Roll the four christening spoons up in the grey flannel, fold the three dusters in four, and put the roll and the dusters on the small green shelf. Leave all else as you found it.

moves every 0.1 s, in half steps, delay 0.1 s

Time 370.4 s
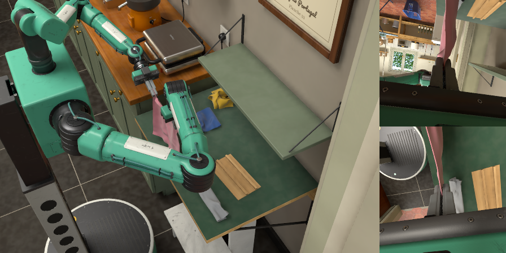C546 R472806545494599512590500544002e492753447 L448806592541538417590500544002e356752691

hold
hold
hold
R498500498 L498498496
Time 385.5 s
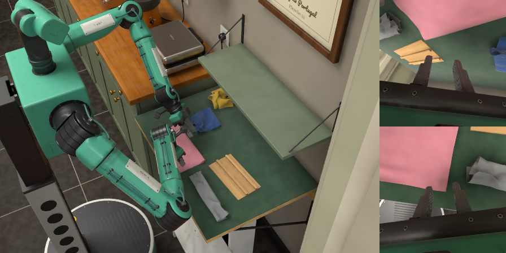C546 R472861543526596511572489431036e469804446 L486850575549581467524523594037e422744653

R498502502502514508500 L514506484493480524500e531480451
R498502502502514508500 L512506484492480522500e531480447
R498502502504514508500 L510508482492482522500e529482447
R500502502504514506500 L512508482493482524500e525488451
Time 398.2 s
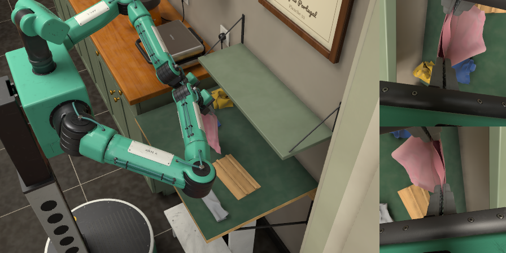C546 R508806564546580538572441536003e491766452 L498806585559580514428559464002e422724650

hold
R498498500500498500500
hold
hold
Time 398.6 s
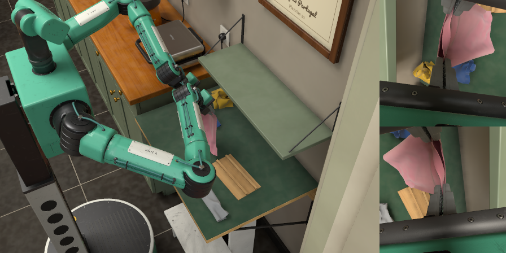C546 R508806564546580539572441536003e491766451 L498806585559580514428559464002e422724650

hold
hold
hold
hold
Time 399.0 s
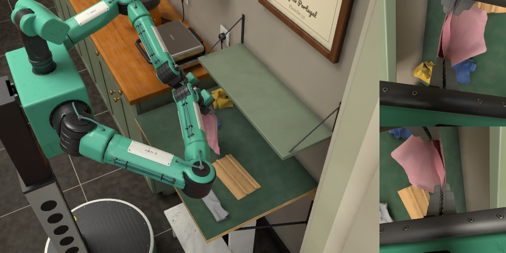C546 R508806564546580539572441536003e491766451 L498806585559580514428559464002e422724650

hold
hold
hold
hold
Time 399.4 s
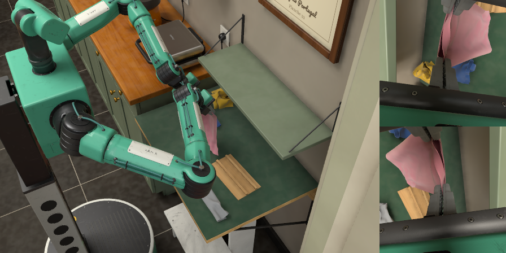C546 R508806564546580539572441536003e491766451 L498806585559580514428559464002e422724650

hold
hold
hold
hold
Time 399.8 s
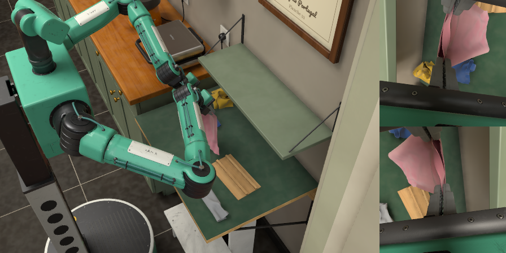C546 R508806564546580539572441536003e491766451 L498806585559580514428559464002e422724650

hold
hold
hold
hold
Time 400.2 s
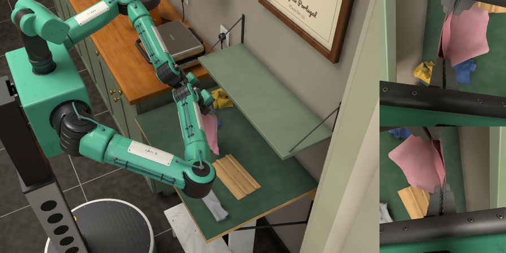C546 R508806564546580539572441536003e491766451 L498806585559580514428559464002e422724650

hold
hold
hold
hold
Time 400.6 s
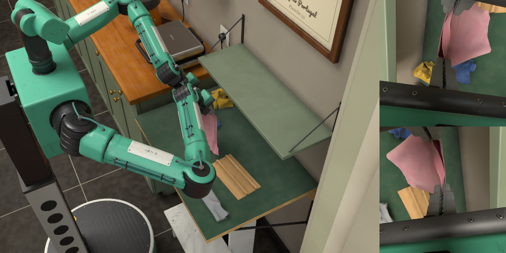C546 R508806564546580539572441536003e491766451 L498806585559580514428559464002e422724650

hold
hold
hold
hold
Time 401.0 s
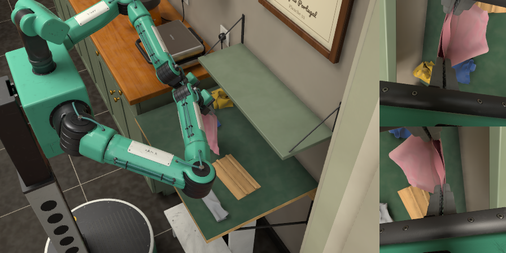C546 R508806564546580539572441536003e491766451 L498806585559580514428559464002e422724650

R500498514500500498500 L502498514500500498500
R503500526502500496500 L505498524500500496500
R505502526502500494500 L505500526502498496500
R506504520 L506504520502500496500
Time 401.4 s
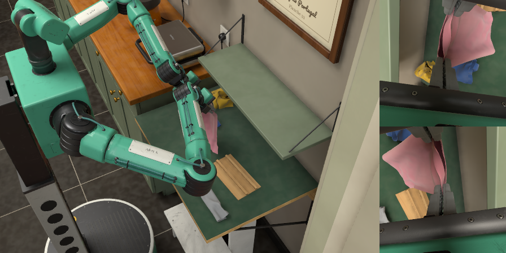C546 R509807568547579539571440536003e492766454 L499806588560579514429561464002e421724651

R506510512502500496500 L506508512502500496500
R504518508502500496500 L506516508502500496500
R506526504502500496500 L504526504502500496500
R506532504 L504532504
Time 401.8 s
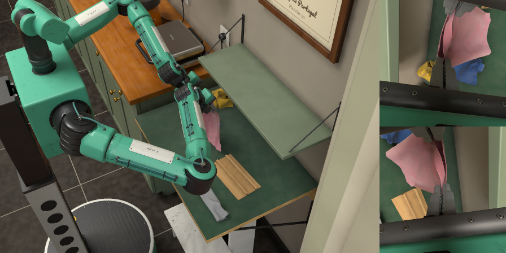C546 R511810570549577540570437535003e492768456 L501809590562577516431563465002e421726652

R506536506502500496500 L506536506500500496500e508526494
R508540506 L510540506502500496500
R516538510502500494500 L516540508502500496500
R524538515502500492500 L524538513502500494500
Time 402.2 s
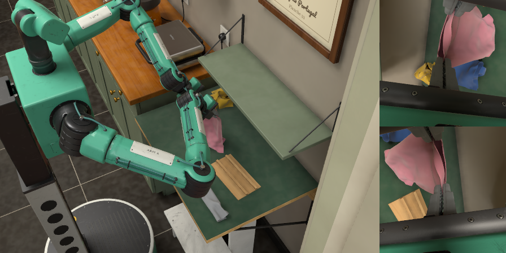C546 R513819571551576541568436534003e491773457 L503818592564575516432565466002e422732651

R534542519504500492500e498516518 L534540519504500492500
R542542521504500494500 L542542523504500492500
R544540523504500492500 L544542523502500492500
R542540523504500492500 L544540523502500492500
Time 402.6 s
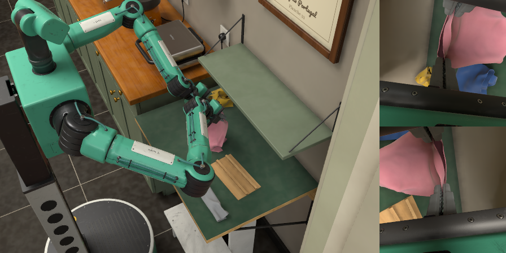C546 R522828576554572543565432532003e490777460 L512827596567572518435569468002e425740649

R544540523504500492500 L544540523504500490500e510540482
R544538523504500490500 L544540521504500490500e515540474
R544538521504500488500 L544538521504500490500
R540536519506500490500 L542536521504500490500
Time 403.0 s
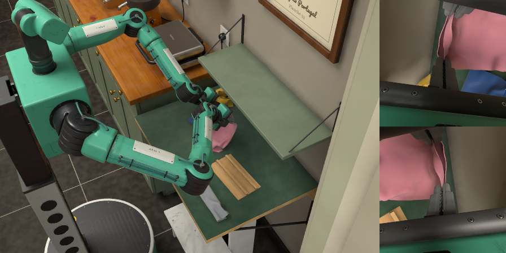C546 R532837581559567545561426530003e489782465 L522837601572567520440574469002e427749645

R532530515506500490500 L532532515504500488500
R520522510504500490500 L518524508504500490500
R500514500500500498500 L498514500502500498500
R482508492498500506500 L482508492498500506500
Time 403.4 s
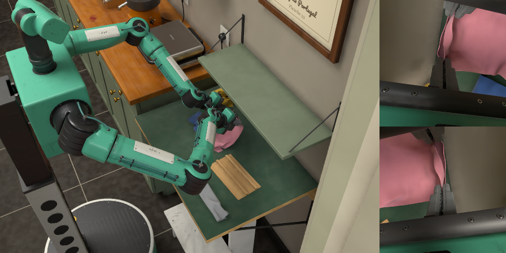C546 R539845583563562547556422528003e487787469 L528844604576562522445578472002e428757642

R468506483496500510500 L468506485496500510500
R460508479494500510500 L460510481494500510500e500494504
R456518477494500510500 L456520479494500510500e498502504
R456530479496500508500 L454530477496500510500e498514500
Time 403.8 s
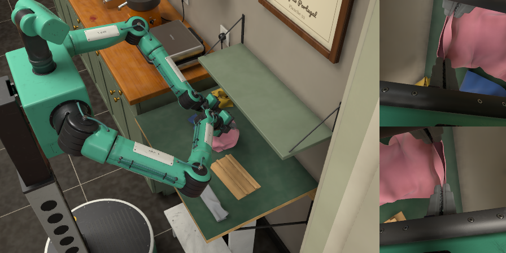C546 R532847580559568545561427530003e487787467 L522846600571567520439574469002e428757643

R456538477496500508500 L456538477496500508500e498520496
R456542477496500508500 L456542477496500508500
R460538479496500506500 L460540479496500506500
R466534483498500504500 L464536483498500504500
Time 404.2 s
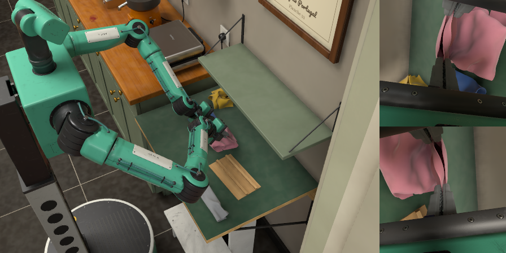C546 R523856575554572543566432533003e485790463 L513855595567572518435568467002e427760643

R470532485498500504500 L470532487498500504500
R474530489498500504500 L474528487498500504500
R484516494e500502502 L484516492
hold
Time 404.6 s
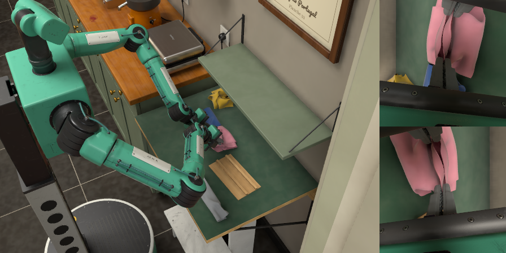C546 R517863572552575541568434533003e482793461 L507862592565574517433566466002e426766642

hold
hold
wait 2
R496466500 L496464502e504470506
R496432500 L496432502
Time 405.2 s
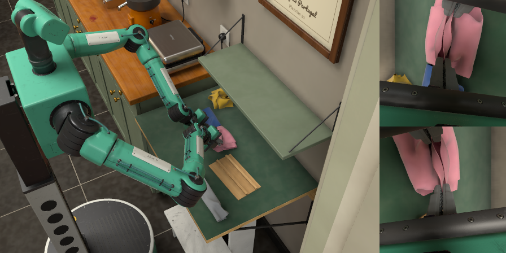C546 R517863571552575541568434533003e483793461 L507862592565574517433566466002e426766642

R496418500500500498500 L494418502
R494424500 L492420498502500498500
R492426498 L492422498500500500500e500446512
R490424496498500502500 L490424498e500442510
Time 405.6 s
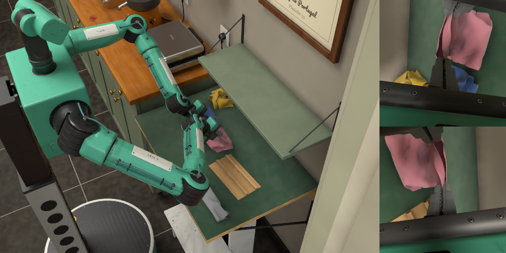C546 R516847571553574542567434533003e485787458 L506846592566574517434567467002e426755646

R482422494498500504500 L482422494498500504500
R474422491498500506500e514460492 L474424491498500506500
R470424489496500506500 L470424489498500506500
R466428487496500506500 L466428487498500506500
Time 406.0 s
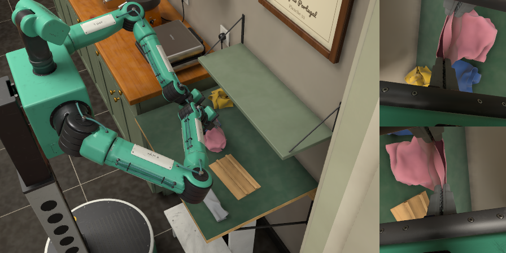C546 R513831570551576541569436534003e488779456 L503830590563576516432565466002e424742649

R462432483498500506500 L462430485496500506500
R460428481498500506500 L460428483496498506500e488448508
R452428479496500506500 L452428479498498506500e488446506
R448432477496500506500 L447432475498500506500e488452504
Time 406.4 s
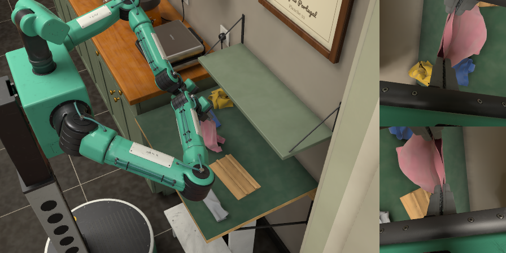C546 R505815566547579539572440535003e490772453 L495814587560579514429561464002e422730652

R448448477496500506500 L448448477498500506500
R450466479 L452466479498500506500
R456484481498500502500 L456484481498500504500
R462496483 L462496483
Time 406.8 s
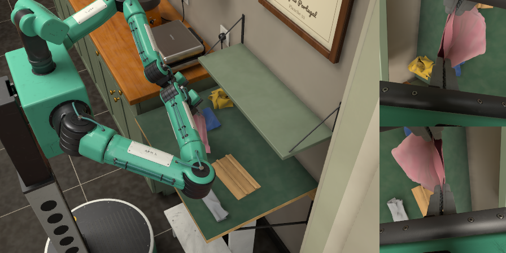C546 R495804561544582538574443537003e491766451 L484803582557581513427557463002e419722653

R466504485 L466502483
R470506487 L470504487
R482502492 L480504492
hold
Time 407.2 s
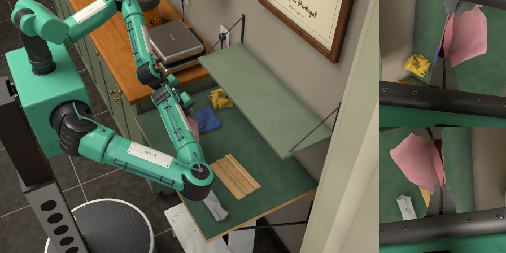C546 R488804558544582537574444537003e490767450 L478803578556582513426557463002e420722652

hold
L498498502
hold
R496498500
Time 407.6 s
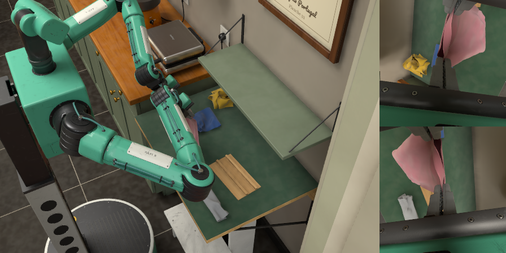C546 R487804557544582537574444537003e490767450 L477803578556582513426556463002e420722652

hold
hold
hold
hold
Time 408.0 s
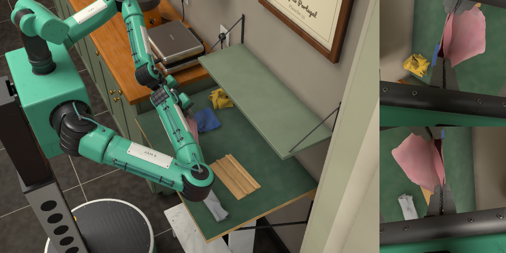C546 R487804557544582537574444537003e490767449 L477803578556582513426557463002e420722652

hold
hold
hold
hold
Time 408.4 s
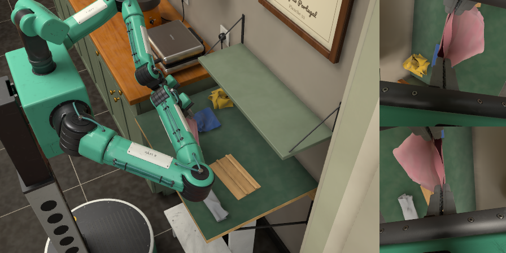C546 R487804557544582537574444537003e490767449 L477803578556582513426557463002e420722652

hold
hold
hold
hold
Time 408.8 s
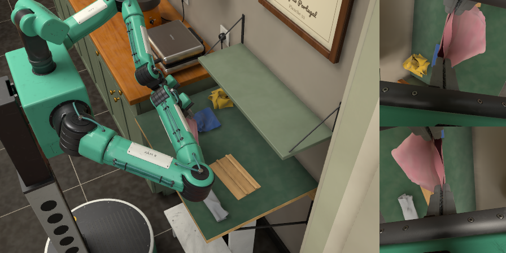C546 R487804557544582537574444537003e490767449 L477803578556582513426557463002e420722652

hold
hold
hold
hold
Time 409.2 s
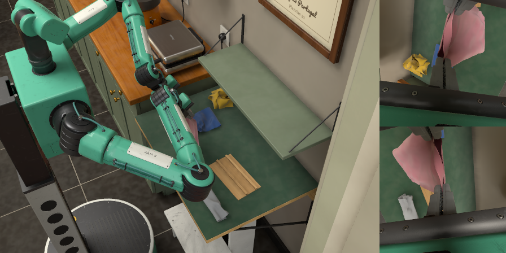C546 R487804557544582537574444537003e490767449 L477803578556582513426557463002e420722652

hold
hold
R506508506502500498500 L506508506502500498500e502502498
R516520510502500494500e498506500 L516520510502500494500e504510494
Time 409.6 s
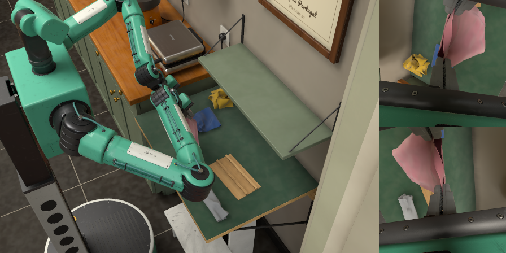C546 R487804558544582537574444537003e490767449 L477803578556582513426557463002e420722652

R524524513504500492500 L522524512502500492500e506520498
R526522517504500492500 L526524515504500492500e506524500
R530524519504500490500 L532524517504500490500e506522498
R536524521506500488500 L536524519504500490500
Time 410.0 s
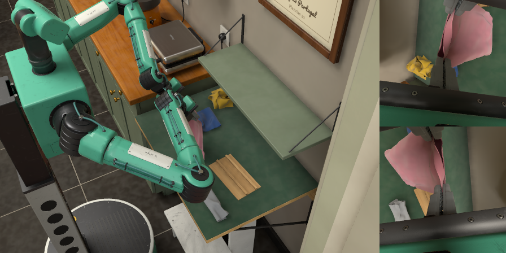C546 R493810561548578539571439535003e489770450 L483809581561578515430562464002e421725651

R542524523506500488500 L542524523506500488500
R545526525506500488500 L545526525506500488500
R545526525506500488500 L547528525506500488500
R545528525506500488500 L547528527506500488500
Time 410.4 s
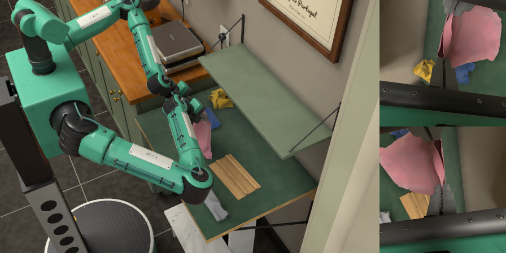C546 R503816565555572543565432532003e489774451 L493815586567572518435569467002e423731651

R547528527506500488500 L545530527504500488500e506528496
R547528527506500488500 L547530525504500488500e508528492
R547530527506500488500 L549532525506500488500e510534488
R551534527506500488500 L551534527506500488500e510540488
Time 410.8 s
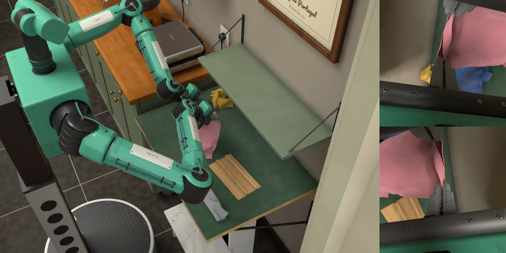C546 R514823571560565546559425529003e488778454 L504822591573565521441575470002e424737649

R553538529506500490500e500512514 L553538529504500488500e508542488
R551538529504500490500e499520530 L553540529504500490500e508542486
R551536529504500490500e497526532 L551538527504500490500e508542484
R549536527504500492500 L549536527502500492500e508542482
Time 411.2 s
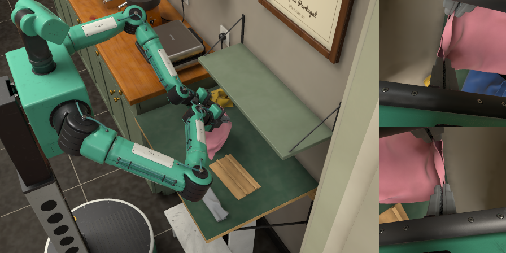C546 R526832577565559548553420527003e488782459 L517831598577559524447580473002e427746646

R547532525 L547534525502500494500e508538480
R545532525502500498500 L546534523e508536478
R541530525502500498500 L542530523e508534478
R538526521 L538526521500500498500e506532480
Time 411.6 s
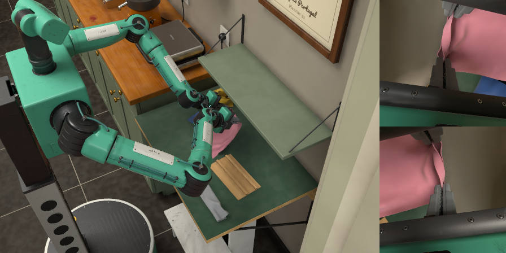C546 R538840583567556549551418525003e487786467 L528839603579556525450583475002e428754642

R534524519500500498500 L534526519e506530478
R530522517 L530524517
R524520515 L524520513e500536484
R520518512 L520516510e496544490
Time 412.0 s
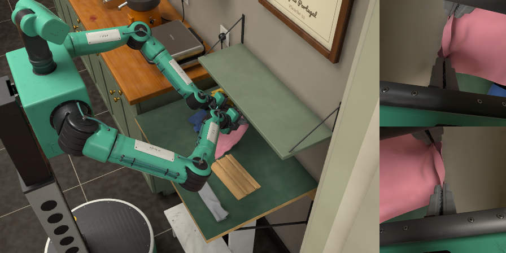C546 R546846587567556549550417525003e487788473 L536846607579555525450583475002e430760638

R510508506 L510510508500500498500
R500500502
hold
hold
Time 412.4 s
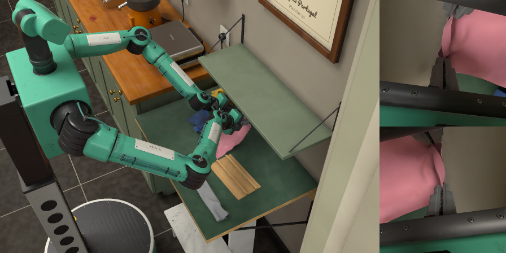C546 R548848588567556549550417525003e487789476 L538848608580555524450583475002e429765637

hold
R480494492500500502500 L480494492500500502500
R462490483498500504500 L462490483498500504500
R456490477496500504500 L454488481498500506500
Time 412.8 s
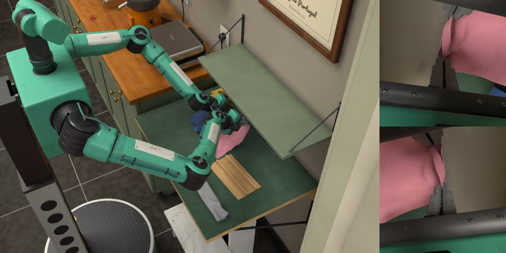C546 R545848587566557549551418525003e487789475 L535847607579556524449582474002e429764638

R458494479496500506500 L456494481496500506500
R460500481496500508500 L460500479496500508500
R462506481496500510500 L462506479496500510500e500490502
R462510479496500510500 L462508479496500510500
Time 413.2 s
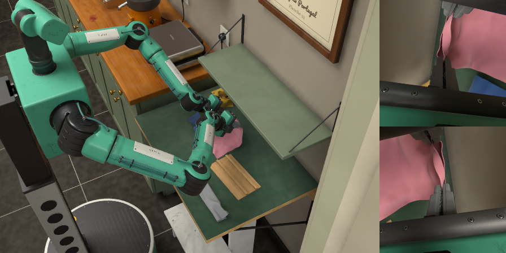C546 R536847582563561547555422528003e487788469 L526847602576561523445579472002e427762642

R463512475494500510500 L462512479494500510500
R461518473494500510500 L461518475494500510500
R461526473496500510500 L461524475496500510500
R461534473496500510500e498502486 L461532471496500510500e502512490
